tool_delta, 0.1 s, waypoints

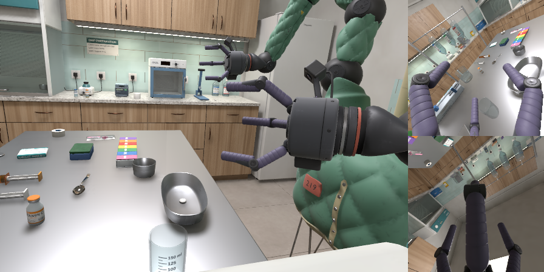R -4 -4 931, -97 7 -25, 24 -3 -97, 102. L 48 82 387, -89 7 44, 45 14 88, 102. Camera 343, 2 27 96, 100 -6 0

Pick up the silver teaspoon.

R500500500500500500460
